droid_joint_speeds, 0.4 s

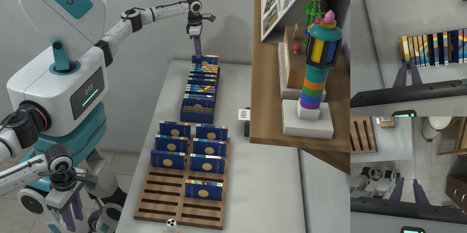R joints 96 93 -82 139 100 -99 47, 270 -350 181, 0 0 -100, 0 -100 0, 32. L joints 100 96 -94 55 89 -89 -28, 281 767 145, 11 2 -99, 21 -98 0, 14. Torso joints 322. Base. Camera 841 -971 1191, -29 73 -62, 93 36 -1

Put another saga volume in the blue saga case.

[0.00, 0.00, 0.00, 0.00, 0.00, 0.00, 0.00, 0.75, -0.02, 0.00, -0.03, 0.00, 0.03, 0.04, 0.00, 1.00, 0.000, 0.000, 0.000, 0.000]
